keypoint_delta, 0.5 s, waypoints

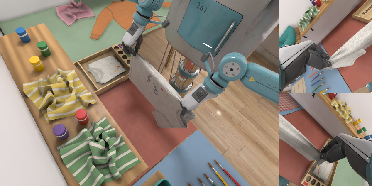R 38 547 536, 16 98 13, -77 20 -60, 0, tips 15 36 125, 22 49 125, 5 50 125. L 238 547 280, 16 98 13, 77 -21 60, 1, tips 16 -35 125, 22 -51 126, 4 -51 125. Base. Camera 866, 10 85 52, 99 -11 0

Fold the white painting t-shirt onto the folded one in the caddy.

R493530494499500499499499499t504531486i497480490m500491495 L492529495495502494502500500t503468486i496520490m500509495
